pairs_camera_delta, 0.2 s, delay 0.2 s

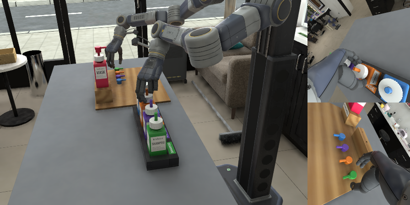R -210 -216 1653, 3 89 46, -53 41 -74, 53, tips 15 13 124, 24 81 125, 6 81 125, -10 40 66, -22 39 59. L -25 -26 1080, 3 88 47, 44 -43 79, 48, tips 15 -15 125, 23 -78 126, 6 -78 125, -10 -40 66, -22 -39 59. Base. Camera 627, -3 -88 -46

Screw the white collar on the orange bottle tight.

R: position x=+1 y=+0 z=-1 thumb thumb_x=+0 thumb_y=+0 thumb_z=+0 index index_x=+0 index_y=+0 index_z=+0 ring ring_x=+0 ring_y=+0 ring_z=-1 little little_x=+0 little_y=+0 little_z=+0 | L: position x=+1 y=+0 z=-1 rotation rx=+0.0 ry=+1.5 rz=+0.6 grip=-10 thumb thumb_x=+0 thumb_y=-4 thumb_z=+0 index index_x=+0 index_y=+5 index_z=+0 middle middle_x=+0 middle_y=+5 middle_z=+0 ring ring_x=+0 ring_y=+0 ring_z=+0 little little_x=+0 little_y=+0 little_z=+0 | base forward=+0 left=+0 turn_left=+0.0
